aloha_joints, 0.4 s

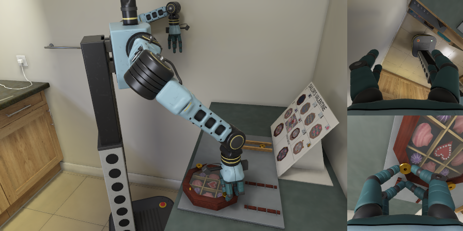R joints 64 102 -108 106 -99 42 105, 280 -516 63, 8 -1 -100, 14 99 0, 18, tips 19 -17 131, 19 18 131, -19 6 127, -19 -5 127. L joints 82 95 -60 129 -75 107 -53, 322 358 376, 0 0 -100, 0 -100 0, 106, tips 19 61 131, 19 -61 131, -19 -61 131, -19 61 131. Torso joints 840. Base. Camera -32 -1072 662, 20 87 -44, 97 -24 -4
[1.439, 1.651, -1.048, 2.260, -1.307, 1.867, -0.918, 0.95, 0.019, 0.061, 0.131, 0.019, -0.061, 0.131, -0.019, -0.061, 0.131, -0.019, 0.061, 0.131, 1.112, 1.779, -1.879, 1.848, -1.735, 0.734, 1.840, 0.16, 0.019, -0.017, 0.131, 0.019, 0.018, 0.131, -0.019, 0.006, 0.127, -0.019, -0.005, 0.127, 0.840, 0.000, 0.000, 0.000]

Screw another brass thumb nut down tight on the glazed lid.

[1.439, 1.652, -1.048, 2.259, -1.308, 1.866, -0.919, 0.95, 0.019, 0.061, 0.131, 0.019, -0.061, 0.131, -0.019, -0.061, 0.131, -0.019, 0.061, 0.131, 1.085, 1.775, -1.855, 1.851, -1.817, 0.786, 2.824, 0.03, 0.018, -0.002, 0.125, 0.020, -0.006, 0.120, -0.019, -0.004, 0.121, -0.019, 0.006, 0.121, 0.840, 0.000, 0.000, 0.000]
